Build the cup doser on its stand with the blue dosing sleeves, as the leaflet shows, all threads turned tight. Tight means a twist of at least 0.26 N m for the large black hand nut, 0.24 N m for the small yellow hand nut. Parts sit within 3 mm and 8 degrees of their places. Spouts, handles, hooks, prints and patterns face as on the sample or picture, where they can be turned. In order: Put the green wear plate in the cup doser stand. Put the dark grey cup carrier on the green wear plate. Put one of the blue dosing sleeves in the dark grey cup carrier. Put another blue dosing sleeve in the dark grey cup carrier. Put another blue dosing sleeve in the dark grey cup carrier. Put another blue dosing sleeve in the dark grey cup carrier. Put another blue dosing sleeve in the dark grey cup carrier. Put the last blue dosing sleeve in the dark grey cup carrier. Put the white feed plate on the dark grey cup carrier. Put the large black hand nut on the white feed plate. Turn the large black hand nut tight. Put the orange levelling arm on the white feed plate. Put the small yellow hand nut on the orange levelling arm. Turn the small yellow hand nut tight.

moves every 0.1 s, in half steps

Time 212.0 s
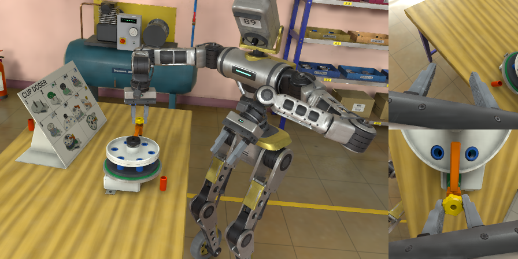C526 R463647560501600500401501486032e457605631 L531630478447574459439500579060e629608488

R500500500502610501495
R500500500500610500500
R500500500500610500500
R500500500501610498500
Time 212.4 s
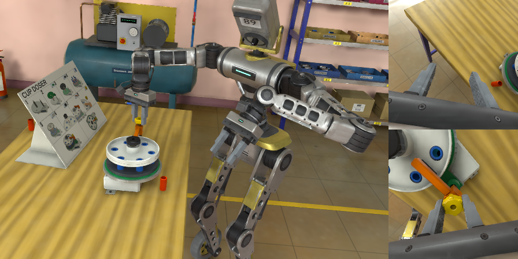C526 R463647560500600500421500562031e457606631 L531630478447574459439500579060e629608488

R500500500501610498500
R500500500501610498500
R500500500501610498500
R500500500501610498500
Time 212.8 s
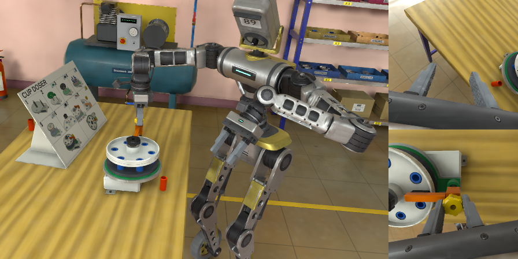C526 R463648560500600500490500599031e457607631 L531630478447574459439500579060e629608488

R500500500501612498500
R501500498501612498500
R501500498501610498500
R501500498500610500500
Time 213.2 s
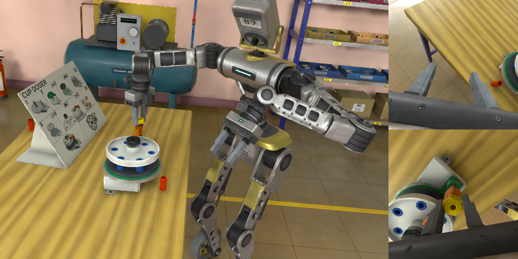C526 R463648560500600500565500576031e457608630 L531630478447574459439500579060e629608488

R501500498500610500500
R501500498498586499500
R501500498498544499500
hold
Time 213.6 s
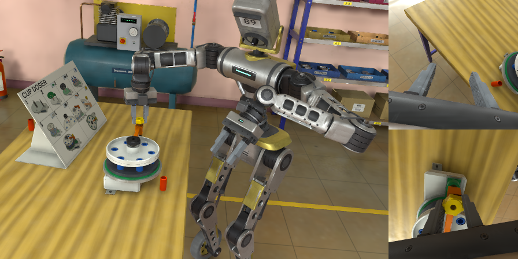C526 R463648560500600500593500536031e457608630 L531630478447574459439500579060e629608488

hold
R501500498500500500512
hold
R500500500500492500500
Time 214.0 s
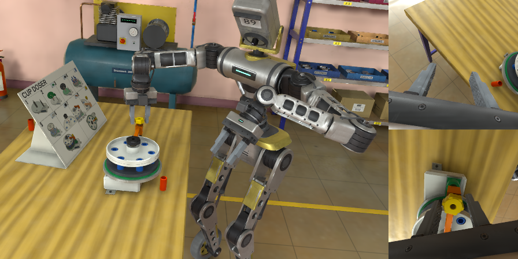C526 R463648560500600500593500536043e458608630 L531630478447574459439500579060e629608488

R500500500498454499500
R500500500498416499500
R500500500500396500500
R500500500500394500500
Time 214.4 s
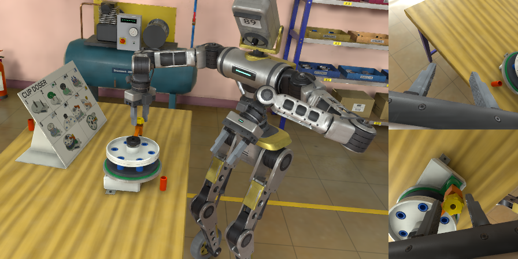C526 R463648560500600500556500583043e457608630 L531630478447574459439500579060e629608488

R498500499500392500500
R497500501500392500500
R500500500500392500500
R502500501500392500500
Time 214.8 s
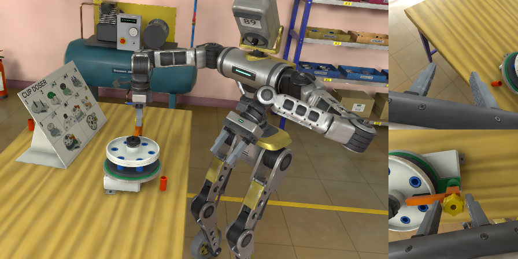C526 R463648560501600500481500598043e457607630 L531630478447574459439500579060e629608488

R500500500500392500500
R500500500500392500500
R500500500500392500500
R500500500498392499500
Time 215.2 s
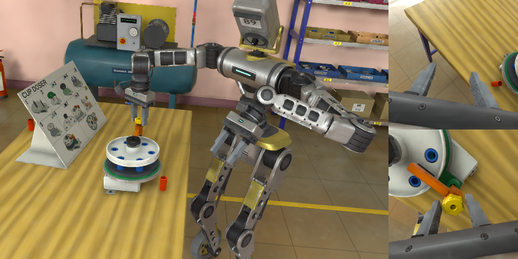C526 R463648560501600500417500555043e457607630 L531630478447574459439500579060e629608488

R500500500498392499500
R500500500499392502500e499488504
R500500500499392502500
R500500500500392500500
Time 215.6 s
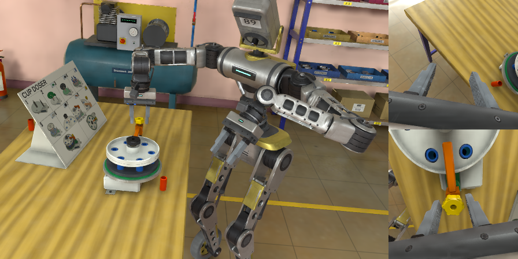C526 R463648560500600500402500480043e457605631 L531630478447574459439500579060e629608488

R500500500500392500500
R500500500500392500500
R500500500500394500500
R500500500500394500500
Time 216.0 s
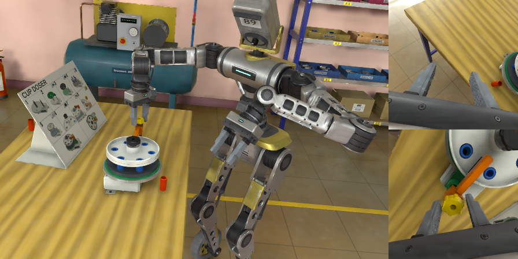C526 R463648560500600500445500417043e457605631 L531630478447574459439500579060e629608488

R500500500500392500500
R500500500500392500500
R500500500500392500500
R500500500500392500500
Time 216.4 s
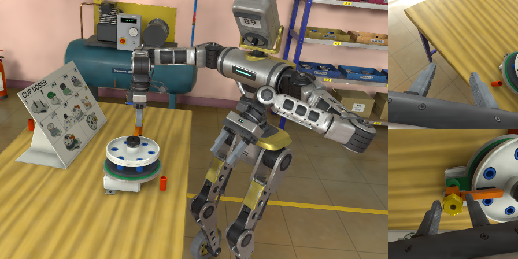C526 R463648560500600500521500402043e457604631 L531630478447574459439500579060e629608488

R500500500500392500500
R500500500500398500500
R500500500500428500500
R500500500500460500495
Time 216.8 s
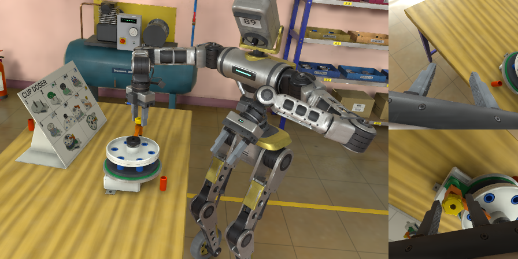C526 R463648560500600500574500432043e457604631 L531630478447574459439500579060e629608488

R500500500500482500500
R500500500500498500495
R500500500500542500500
R500500500500584500495
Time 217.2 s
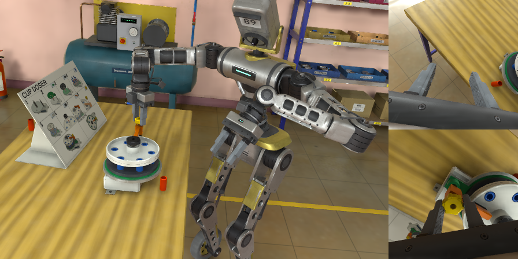C526 R463648560500600500562500422032e457604631 L531630478447574459439500579060e629608488

R502500501501606498500
R500500500501610498500
R500500500500610500500
R500500500500610500495
